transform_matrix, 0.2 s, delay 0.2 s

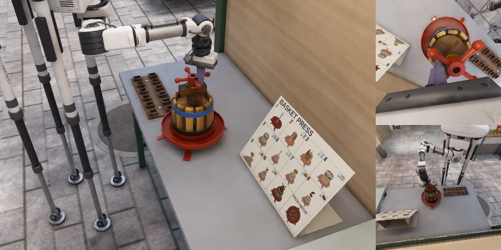R 686 -177 1046, -1 0 -100, -97 26 1, 0. Base. Camera 782 -1337 1798, -10 76 -64, 99 12 -1
matrix: -0.260 -0.966 -0.006 0.686 -0.966 0.260 0.004 -0.177 -0.002 0.007 -1.000 1.046; gripper: 0.000
base: 0.000 0.000 0.000

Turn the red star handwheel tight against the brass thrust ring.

matrix: -0.260 -0.966 -0.006 0.680 -0.966 0.260 0.003 -0.184 -0.002 0.007 -1.000 1.046
